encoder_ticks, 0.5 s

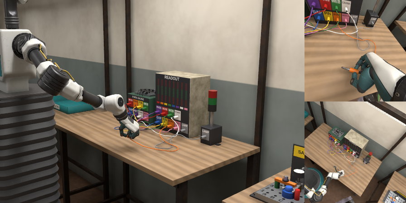R joints -33 69 107 45 -36 67, 351 -462 902, 0 38 -92, 83 -51 -21, 2, tips 18 34 106, 18 57 108, 6 45 63, -10 43 56, -22 42 51. Torso joints 457. Base. Camera -601 -1788 1435, 63 75 -21, 77 -64 0
1670,2833,3262,2560,1638,2815,2,18,34,106,18,57,108,6,45,63,-10,43,56,-22,42,51,457,0,0,2048

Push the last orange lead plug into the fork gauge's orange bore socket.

1786,2562,3307,2097,1358,3236,0,19,45,100,21,45,101,6,45,63,-10,44,56,-21,41,52,457,0,0,2048
